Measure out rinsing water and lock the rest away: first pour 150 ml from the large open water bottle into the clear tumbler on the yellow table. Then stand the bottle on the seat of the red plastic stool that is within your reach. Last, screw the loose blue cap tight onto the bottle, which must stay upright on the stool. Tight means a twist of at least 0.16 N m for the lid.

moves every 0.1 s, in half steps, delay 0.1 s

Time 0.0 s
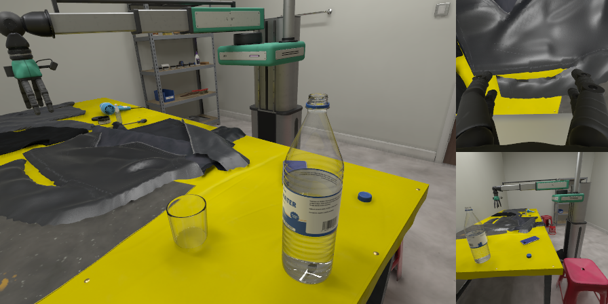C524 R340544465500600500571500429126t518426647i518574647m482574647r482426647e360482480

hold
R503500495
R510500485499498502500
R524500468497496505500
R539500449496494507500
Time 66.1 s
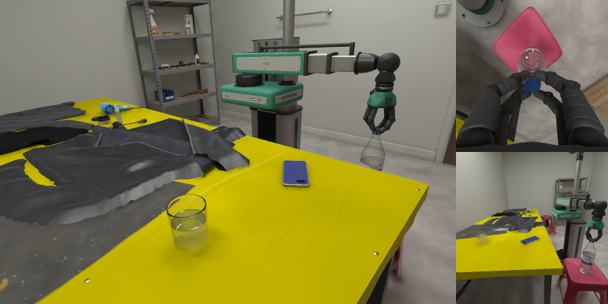C524 R642592500500600500600500499003t519491646i518510645m482509645r482491646e623531516

Ri500492497
Ri500491497
hold
hold
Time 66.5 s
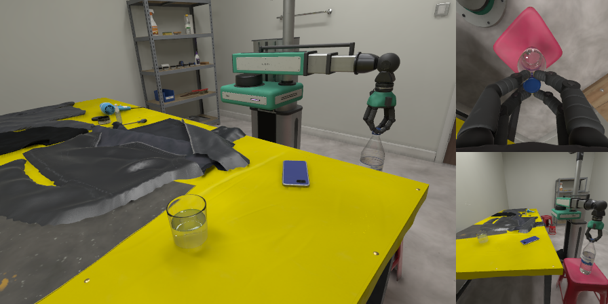C524 R642592500500600500600500499004t519491646i518510645m482509645r482491646e623531516

R501502498500528500500t499505498i500493497m500492497r500508497
R501502498500556500500m500493497
R501502498500580500500i500494498m500493498
R501500498500598500500i500493498
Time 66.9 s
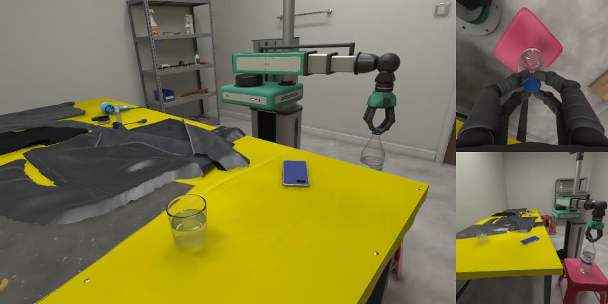C524 R642593500500600500598500479004t519491646i518510645m482509645r482491646e623531516

R501500498500606500500m500492497
R501502498500606500500
R501502498500606500500
R501500498500606500500m500493497
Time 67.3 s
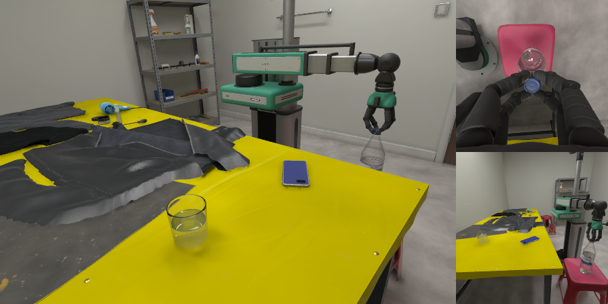C524 R642593500500600500555500417004t519491646i518510646m482509646r482491646e623531516

R501500498500606500500t499505498r500507497
R501500498500604500500
R500500500498590499500i500494497
R500500500498568499500
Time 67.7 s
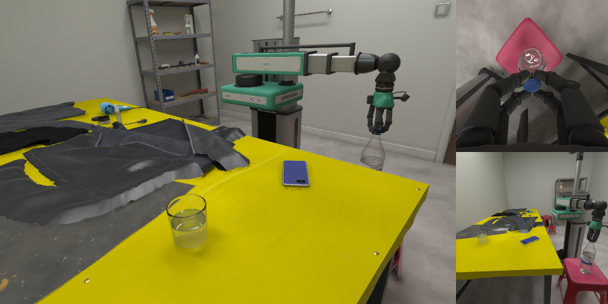C524 R642593500500600500479500402004t519490646i518511646m482510646r482491646e623531516

R500500500500538500500
Ri500492497m500491497r500508497
Ri500493498m500492497
R500500500t499506498i500491497m500491497r500509497
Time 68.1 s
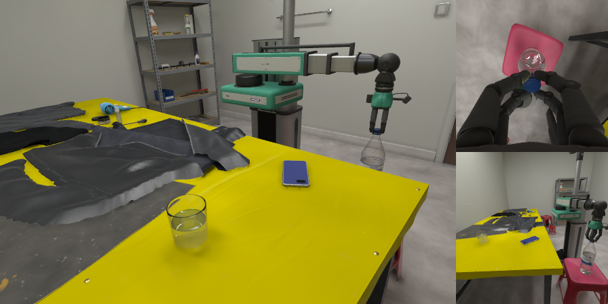C524 R642593500500600500449500414004t519490646i518511645m482510646r482491646e623531516

R500500500500502500500m500490496
R500504500m500491497
R500506500500500500500t499505498i500493497m500492497r500508497
Rt499504498i500495498m500494498r500505498
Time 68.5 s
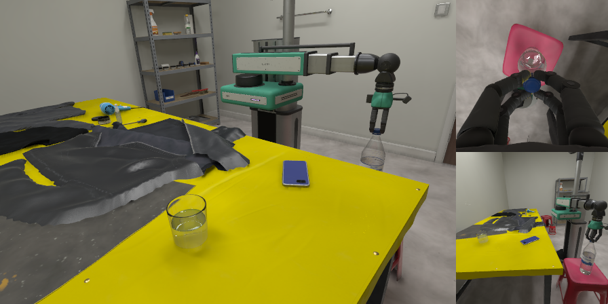C524 R642593500500600500449500414004t519491646i518510646m482509646r482491646e623531516

Rt499503499i500496499m500495499
Ri500495498m500494498r500505498
Rt499506498i500491497m500491497r500509497
Rt499507497m500490496r500510496
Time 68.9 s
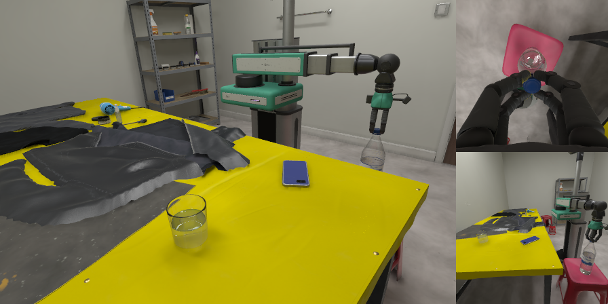C524 R642593500500600500449500414004t519490646i518511645m482509646r482491645e623532516

Ri500490497m500489496
R500504500m500490496
Rt499507497i500489496m500489496r500511496
R500504500m500488496
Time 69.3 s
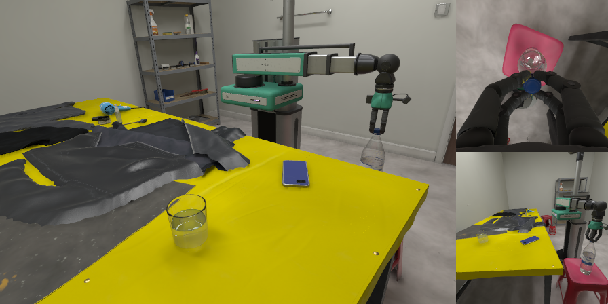C524 R642593500500600500449500414003t519491645i518510645m482509645r482492645e623532516

Rt499508497i500488495m500488495r500512495
Ri500487495m500487495r500513495
Rt499509497
Rm500487495
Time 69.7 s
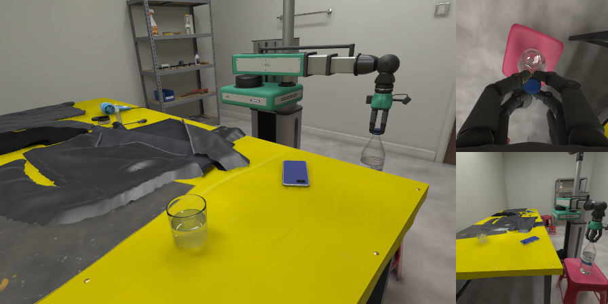C524 R642594500500600500449500414002t519492645i518510644m482508645r482492645e623532516

hold
R500502500500516500500
R500502500500540500500t499506497i500490497m500490496r500511496
R500502500502564501500t499505498i500491498m500491497r500509497
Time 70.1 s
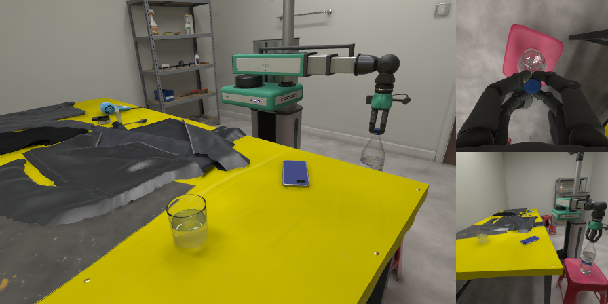C524 R642594500500600500445500417001t520492646i518509644m482508645r482492644e623532516

R500502500502584501500i500492498m500492497r500508498
R500502500500596500500i500493498
R501502498500600500500
R501502498500600500500t499505498i500494498m500492497r500507498
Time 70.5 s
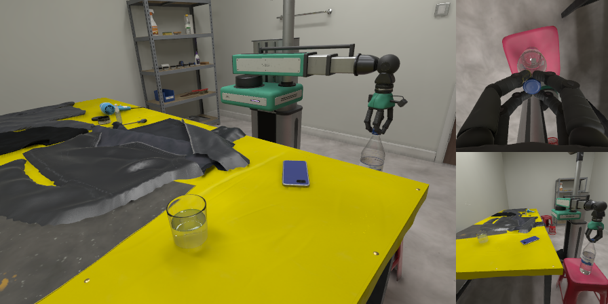C524 R642594500500600500408500461001t519491646i518508644m482509645r482493645e623532516

R501502498500600500500i500495499r500506498
R500502500500590500500m500493498
R501502498500574500500t499505498
R503502499500548500500
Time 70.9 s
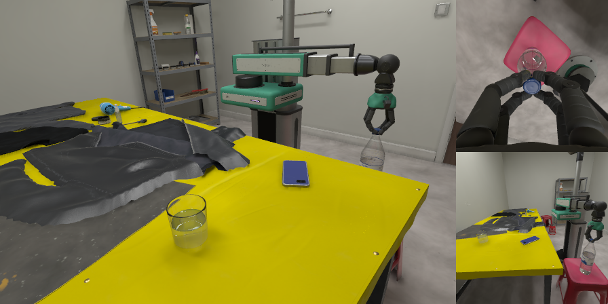C524 R642594500500600500405500531002t519491646i518509644m482509645r482493644e623532516

R503502499500522500500i500495499r500505499
hold
hold
R501502498
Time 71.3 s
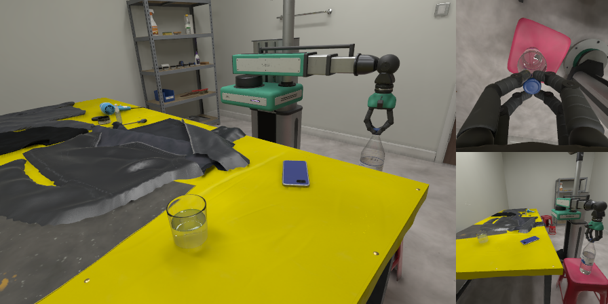C524 R642594500500600500414500551002t519491646i518509645m482510646r482493645e623532516

Rt500503499i500497499m500494498r500504499
Rt500501500i500499500m500498500r500501500
R501502498500500500500t500499500i500501500m500501500r500499500
Rt500498500i500502500m500502500r500498500
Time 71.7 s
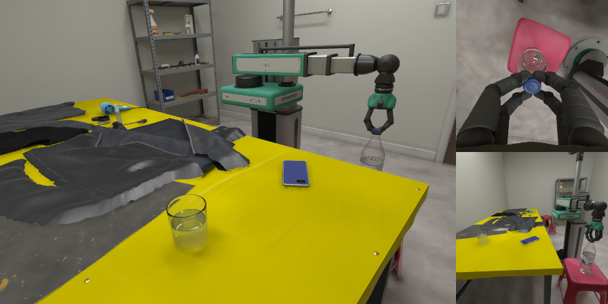C524 R642594500500600500414500551003t519490646i518509644m482510646r482493645e623532516

R501502498500500500500t500497500i500503501m500503500r500496501
Rt500495500i500505501m500505500r500495501
R500500500500500500500t499487500i500515502m500513501r500485502
Rt499486500i500518503m500515501r500482503
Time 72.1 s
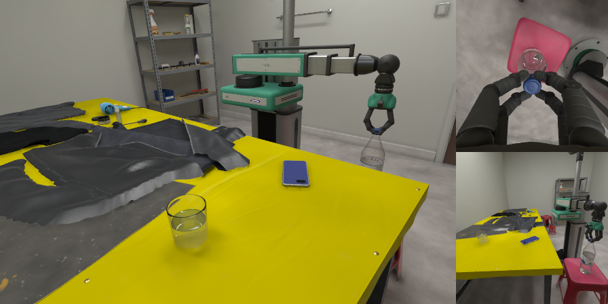C524 R642594500500600500413500550007t519487646i518510644m482512646r482491644e623532516

R500500500t499492501i500519503m500510501r500480503
R500500500500500500500t500498500i500506501m500503500r500492501
Rt500501500i500498500m500499500r500500501
R500500500500496500500t500501500r500504500
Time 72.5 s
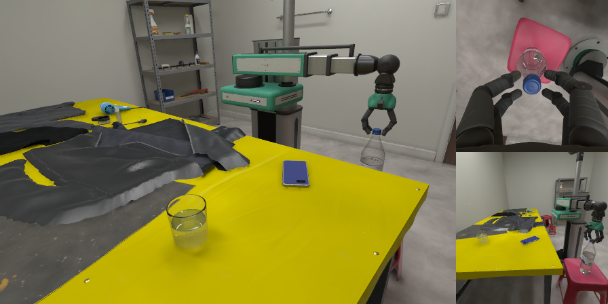C524 R642594500500600500413500550037t518475647i518528647m482525647r482473647e623532516

R500500500500474500500i500496500
R500500500500450500500
R500500500500428500500
R500500500500410500500
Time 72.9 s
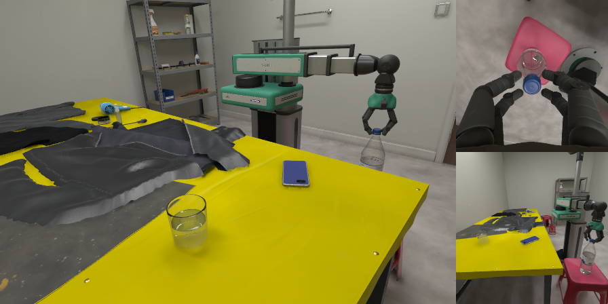C524 R642594500500600500405500532032t518476647i518524647m482524647r482476647e623532516

R500500500500404500500
R500500500500402500500
R500500500500402500500
R500500500500406500500
